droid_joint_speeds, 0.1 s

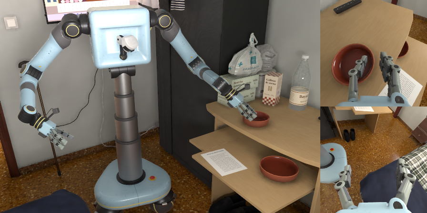R joints -17 45 93 102 -58 74, 358 -330 183, 35 72 -59, 93 -25 25, 104. L joints -2 36 95 -8 -64 -120, 467 581 220, 48 60 -64, 74 -67 -7, 34. Torso joints 466. Camera 1650 -243 876, -88 25 -40, 28 96 -3

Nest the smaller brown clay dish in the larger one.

[0.00, 0.00, 0.01, 0.00, 0.00, 0.00, 0.00, 0.10, -0.14, -0.31, -0.12, 0.23, -0.03, 0.67, 0.000]
